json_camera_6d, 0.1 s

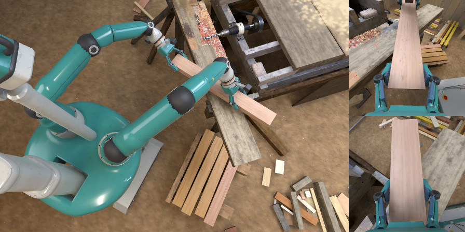R 313 -72 1070, 52 59 62, -59 77 -24, 67. L 31 -268 1138, 67 64 38, -59 77 -25, 67. Camera 1765, 0 -30 -95
{"right": {"position": [0.313, -0.072, 1.070], "rotation": [0.618, 0.238, -0.749, -0.589, 0.771, -0.241], "gripper": 0.067}, "left": {"position": [0.031, -0.268, 1.138], "rotation": [0.450, 0.057, -0.891, -0.589, 0.769, -0.247], "gripper": 0.067}}

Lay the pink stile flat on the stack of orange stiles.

{"right": {"position": [0.293, -0.055, 1.029], "rotation": [0.612, 0.252, -0.750, -0.607, 0.758, -0.241], "gripper": 0.057}, "left": {"position": [0.017, -0.257, 1.101], "rotation": [0.440, 0.070, -0.895, -0.613, 0.751, -0.243], "gripper": 0.057}}
